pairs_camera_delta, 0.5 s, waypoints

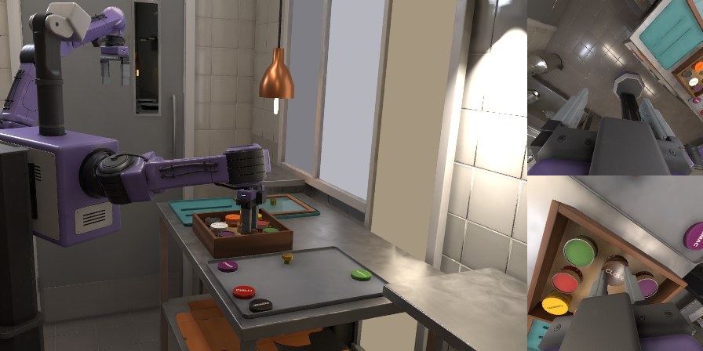R -43 154 1511, -4 97 22, -43 18 -88, 32. L -532 -338 1769, -4 97 22, 82 16 -55, 94. Base. Camera 561, 4 -97 -22

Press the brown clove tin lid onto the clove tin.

R: position x=-1 y=+16 z=+4 | L: position x=+0 y=+0 z=+0 | base forward=+0 left=+0 turn_left=+0.0
